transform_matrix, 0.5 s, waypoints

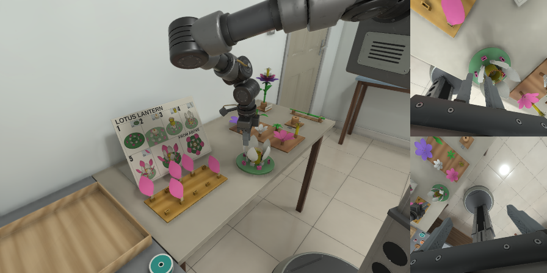R 341 -158 613, 0 0 -100, -20 -98 0, 110. L 381 288 157, 8 -14 -99, 75 -64 15, 24. Base. Camera -318 726 623, 82 -31 -49, -35 -94 0
right matrix: 0.980 -0.198 -0.001 0.341 -0.198 -0.980 0.000 -0.158 -0.001 0.000 -1.000 0.613; gripper: 0.110
left matrix: 0.657 0.750 0.080 0.381 0.752 -0.643 -0.144 0.288 -0.057 0.155 -0.986 0.157; gripper: 0.024
base: 0.000 0.000 0.000

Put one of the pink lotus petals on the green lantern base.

right matrix: 0.980 -0.198 -0.001 0.341 -0.198 -0.980 0.000 -0.157 -0.001 0.000 -1.000 0.613
left matrix: 0.067 0.995 -0.070 0.407 0.991 -0.074 -0.110 0.367 -0.115 -0.062 -0.991 0.159
